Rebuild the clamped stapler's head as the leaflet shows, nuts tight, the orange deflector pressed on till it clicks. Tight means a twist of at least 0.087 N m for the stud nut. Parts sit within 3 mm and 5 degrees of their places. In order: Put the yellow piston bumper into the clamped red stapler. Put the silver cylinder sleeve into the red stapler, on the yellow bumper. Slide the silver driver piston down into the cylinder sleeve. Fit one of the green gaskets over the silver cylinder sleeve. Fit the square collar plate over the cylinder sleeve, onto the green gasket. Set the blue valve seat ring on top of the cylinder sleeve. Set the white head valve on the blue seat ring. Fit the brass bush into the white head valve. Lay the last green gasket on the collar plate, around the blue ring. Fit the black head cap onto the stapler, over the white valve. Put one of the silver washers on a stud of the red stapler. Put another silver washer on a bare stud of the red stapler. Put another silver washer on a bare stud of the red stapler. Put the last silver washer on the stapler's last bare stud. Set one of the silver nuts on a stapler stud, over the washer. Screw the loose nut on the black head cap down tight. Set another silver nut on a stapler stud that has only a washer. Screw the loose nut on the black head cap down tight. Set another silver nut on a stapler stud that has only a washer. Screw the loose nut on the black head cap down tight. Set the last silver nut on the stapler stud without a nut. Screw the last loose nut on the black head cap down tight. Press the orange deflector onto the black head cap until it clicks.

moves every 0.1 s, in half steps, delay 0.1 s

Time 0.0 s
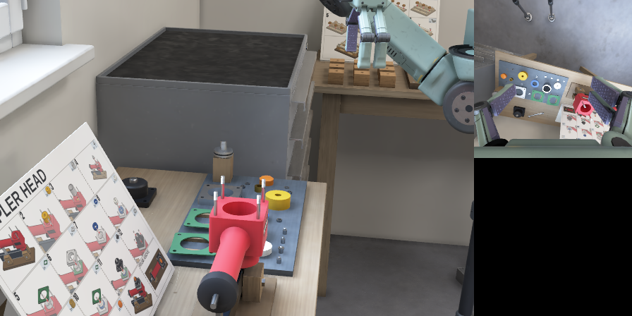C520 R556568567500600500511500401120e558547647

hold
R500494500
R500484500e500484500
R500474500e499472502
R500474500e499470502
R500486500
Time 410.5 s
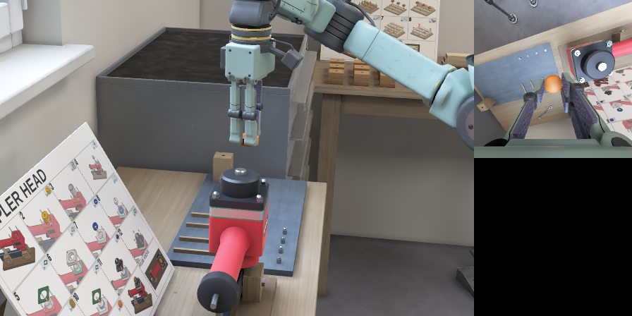C520 R508592541501600501462501408030e550561617

R485490401499464502500
R487502411499476502500
R493514440499488502500
R496520467
R497514489
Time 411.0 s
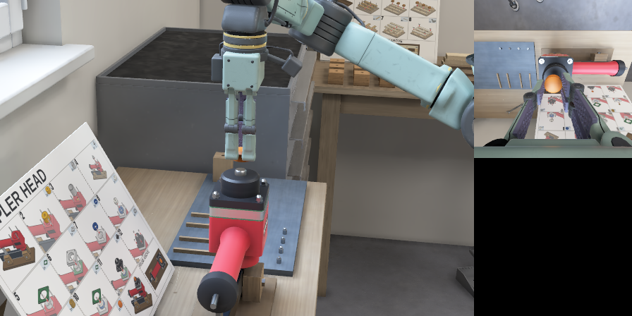C520 R505592520500600501485501401030e541559598

R499506497
hold
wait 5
R500502500
R499506502
R499510502
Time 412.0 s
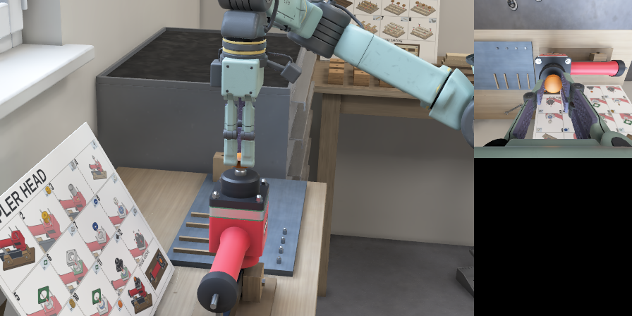C520 R505593519500600500485500401030e541560597

R500510500
R500510500
R500512500
R500512500
R500512500
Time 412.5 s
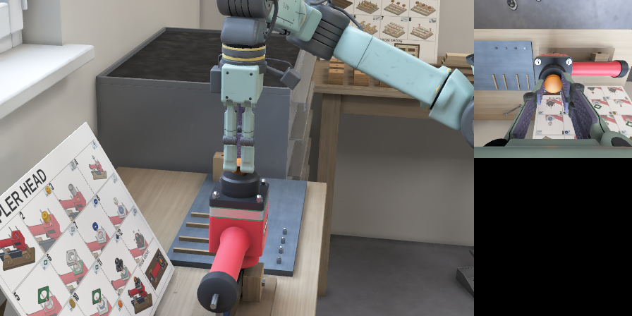C520 R505596519500600500485500401030e541561598

R500510500
R500512500
R500518500
R500518500
R498502499500500500500
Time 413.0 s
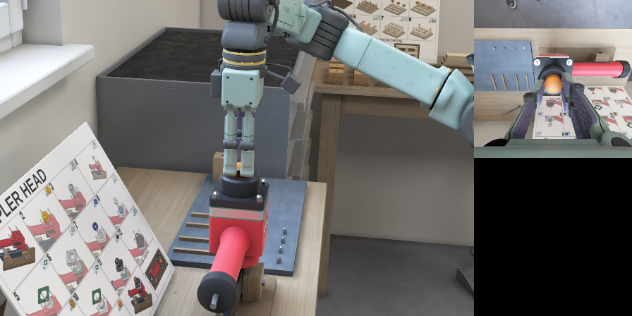C520 R505597519499600500485500401030e540561598

hold
hold
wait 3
R500498500498500499500
R500496500
hold
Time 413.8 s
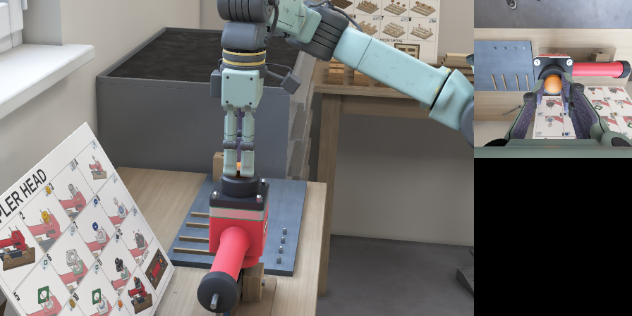C520 R505597519500600500485500401030e540561598

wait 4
R500500500500500500500
hold
hold
hold
R500500500500500500510
R500500500500500500509
hold
hold
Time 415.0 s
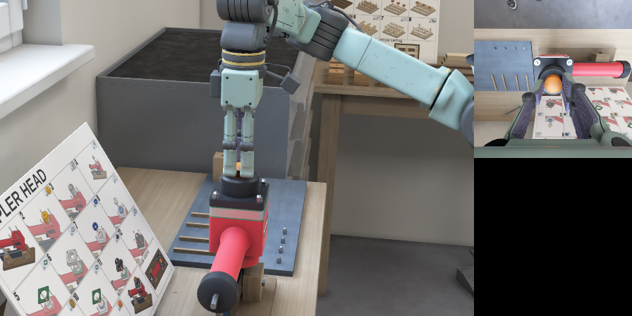C520 R505597519500600500485500401037e540561598

hold
hold
R500488500
R500474500
R503460499
R511454497500498500540
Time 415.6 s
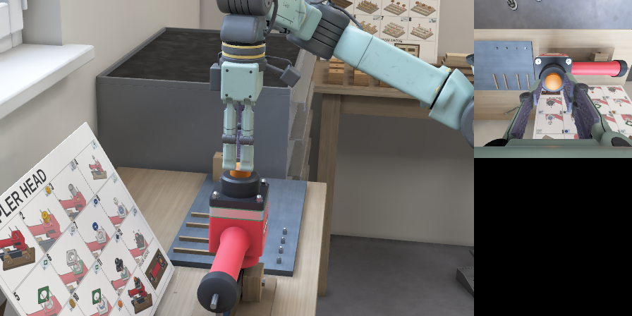C520 R505594519500600500485500401039e541560597

R533448496500498500540
R555446493500500500540
R565452491500500500537
R565464491
R550480494
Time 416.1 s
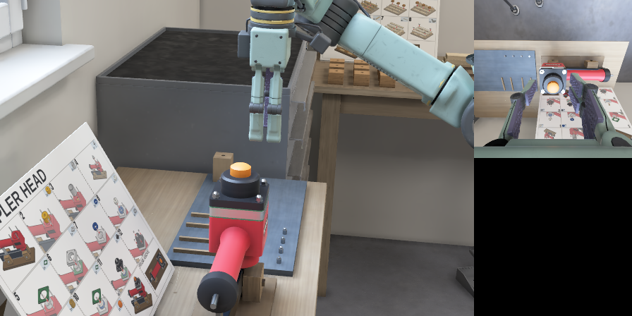C520 R516581517500600500486500401064e544554597

R531492495
R513498498
R505500499
hold
hold
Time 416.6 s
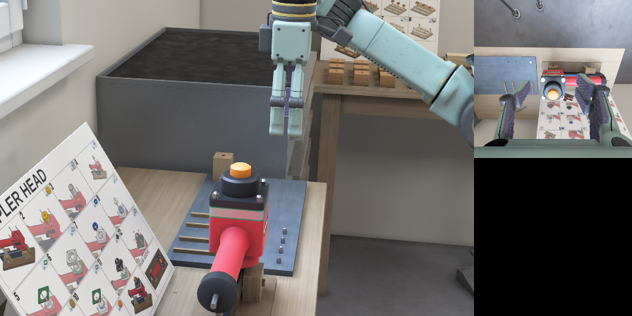C520 R522579516500600500485500401081e545551597

hold
hold
hold
hold
hold
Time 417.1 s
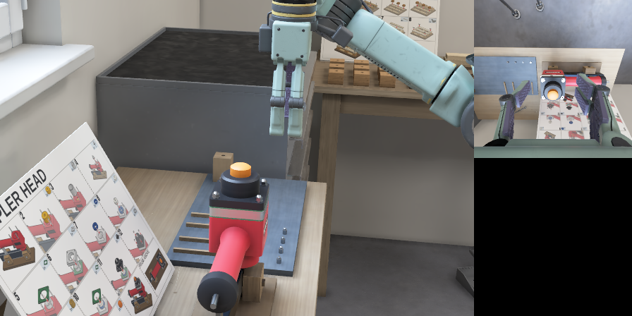C520 R522579516500600500485500401081e545551597

hold
hold
hold
hold
hold
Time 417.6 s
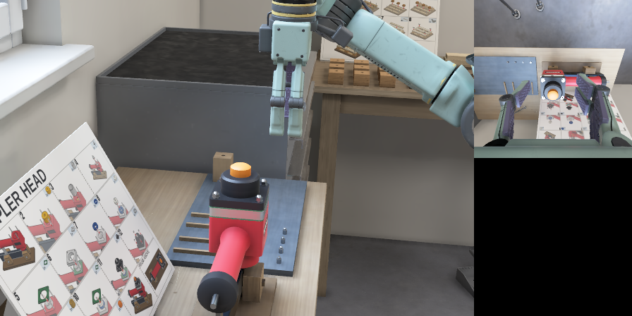C520 R522579516500600500485500401081e545551597

done
